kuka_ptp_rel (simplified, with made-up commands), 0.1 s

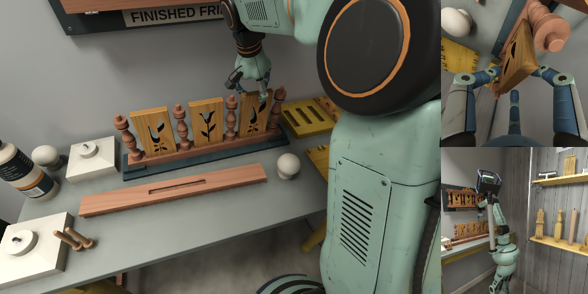R joints 0 17 85 -19 68 6, 531 -74 191, 11 -30 -95, 99 3 10, 54, tips 0 -34 147, 31 18 147, -30 18 147. Torso joints 312. Base. Head -17 49. Camera 45 188 560, 63 -19 -75, -29 -96 0

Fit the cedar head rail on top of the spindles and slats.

PTP_REL {A1 -0.26, A2 -1.73, A3 0.23, A4 0.79, A5 1.95, A6 -0.01}
GRIP(50.8)
